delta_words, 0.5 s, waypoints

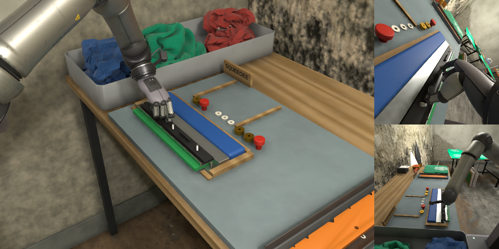R -79 541 815, 1 100 0, 56 0 -83, 23, tips 13 15 91, 13 63 92, 5 38 53, -8 36 47. Base. Camera 582, -2 57 82, 100 3 0

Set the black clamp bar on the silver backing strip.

R up 3 tipaway 0 open 9t498494500i499506500m500500500r500500500 B500500500
